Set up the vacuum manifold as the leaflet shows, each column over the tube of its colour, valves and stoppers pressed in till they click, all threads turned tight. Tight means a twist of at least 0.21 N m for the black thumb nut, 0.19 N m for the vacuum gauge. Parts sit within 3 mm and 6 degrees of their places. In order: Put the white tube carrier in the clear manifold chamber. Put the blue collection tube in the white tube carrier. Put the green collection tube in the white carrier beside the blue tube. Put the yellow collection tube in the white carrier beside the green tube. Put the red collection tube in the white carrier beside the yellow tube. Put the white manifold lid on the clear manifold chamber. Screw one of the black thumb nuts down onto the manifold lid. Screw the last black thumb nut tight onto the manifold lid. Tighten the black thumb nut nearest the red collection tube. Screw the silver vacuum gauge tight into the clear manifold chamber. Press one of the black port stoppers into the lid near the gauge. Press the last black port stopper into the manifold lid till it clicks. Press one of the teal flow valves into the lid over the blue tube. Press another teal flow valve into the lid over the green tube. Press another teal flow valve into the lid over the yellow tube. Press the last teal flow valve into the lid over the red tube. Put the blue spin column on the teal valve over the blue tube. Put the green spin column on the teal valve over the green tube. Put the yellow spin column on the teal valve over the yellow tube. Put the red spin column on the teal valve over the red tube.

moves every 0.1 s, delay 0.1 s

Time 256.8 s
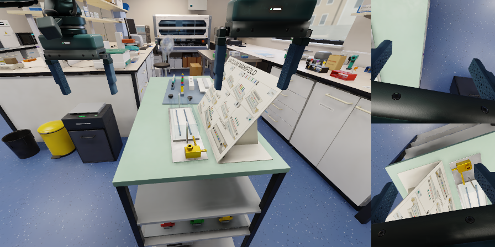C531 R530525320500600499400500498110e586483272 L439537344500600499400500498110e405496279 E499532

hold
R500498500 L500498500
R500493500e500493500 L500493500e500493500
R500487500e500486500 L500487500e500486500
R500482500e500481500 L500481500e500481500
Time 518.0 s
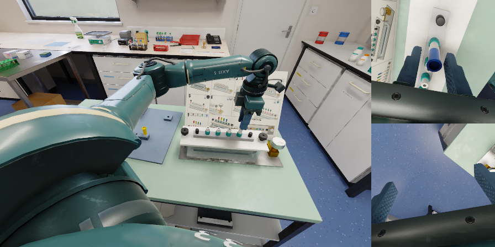C539 R589522268499600500432500573110e590480194 L551592354500600500491500400034e477546351 E547540

L500484500
L490477502
L472476505
L455485509500501500500
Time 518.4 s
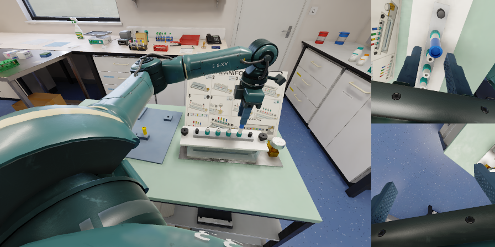C539 R589522268499600500432500573110e590480194 L545583356500600500491500400034e472543352 E547540

L445501512500502500500
L440511512499502501500
L439513512
L440512512500501500500
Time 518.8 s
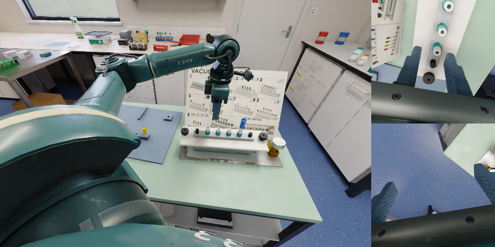C539 R589522268499600500432500573110e590480194 L523585360500600500488500401034e453544351 E547540

L439512512500502500500
L438513512
L440512512499502501500
L440512512500502501500
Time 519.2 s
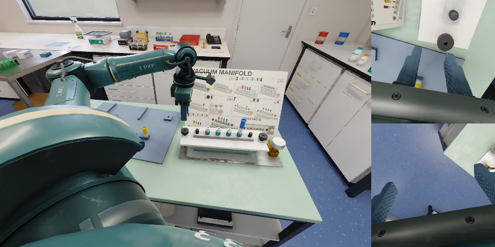C539 R589522268499600500432500573110e591480194 L496590366500600500486500401034e428543342 E547540

L440512512500502500500
L439512512
L439512512500501501500
L439513513500502501500
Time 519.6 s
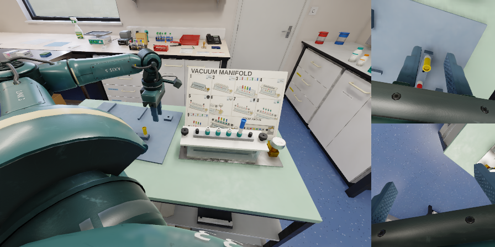C539 R589522268499600500432500573110e591480194 L466596372500600500483500401034e407538325 E547540

L440513512500502500500e480494474
L439512512
L440512512500502500500
L443513512
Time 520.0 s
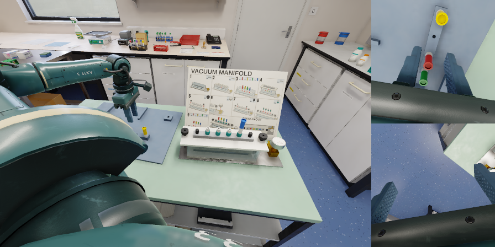C539 R589522268499600500432500573110e591480194 L439602377500600499480499402034e399535314 E547540

L449513511
L463517507500501501500
L483523503
L496524501
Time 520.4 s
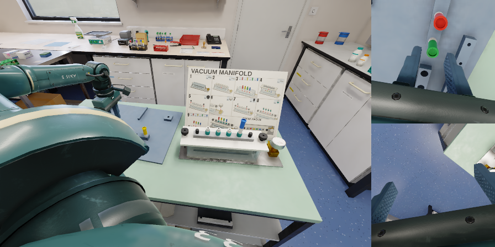C539 R589522268499600500432500573110e591480194 L423610380499600499479499402034e398534313 E547540

L501522501
L501515500
L500507500
hold
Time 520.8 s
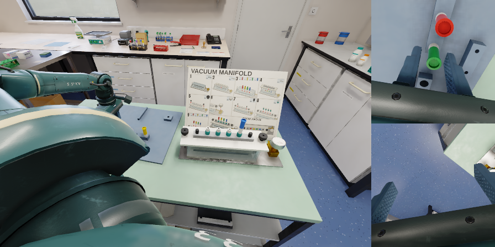C539 R589522268499600500432500573110e590480194 L422617380499600499479499402034e399534315 E547540

hold
hold
L500500499500500500466
hold
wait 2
